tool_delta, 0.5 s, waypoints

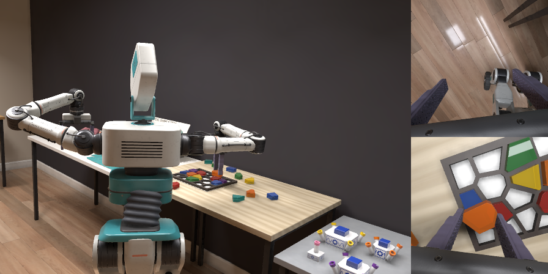R 102 572 1977, 1 100 0, -32 0 95, 62. L -623 429 1789, 0 100 0, 92 0 40, 128. Base. Camera 656, 1 19 98, 100 -5 0

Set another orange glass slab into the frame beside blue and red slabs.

R557519523500501529492 L500500500500500500500
